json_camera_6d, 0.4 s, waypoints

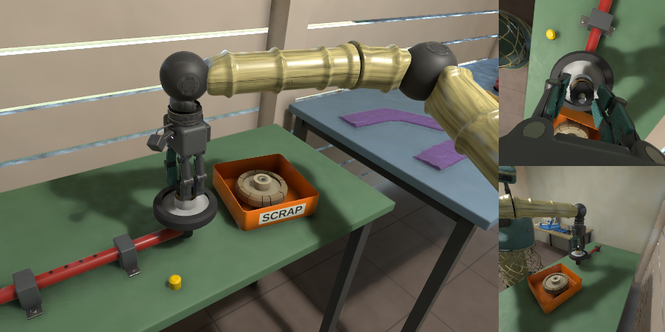R -135 34 787, -9 83 55, -59 -49 64, 49. Camera 628, 9 -83 -54
{"arm": {"position": [-0.135, 0.034, 0.787], "rotation": [-0.805, 0.262, -0.532, -0.586, -0.492, 0.644], "gripper": 0.049}}

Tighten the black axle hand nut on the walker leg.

{"arm": {"position": [-0.136, 0.035, 0.788], "rotation": [-0.097, 0.538, -0.838, -0.991, -0.134, 0.029], "gripper": 0.049}}
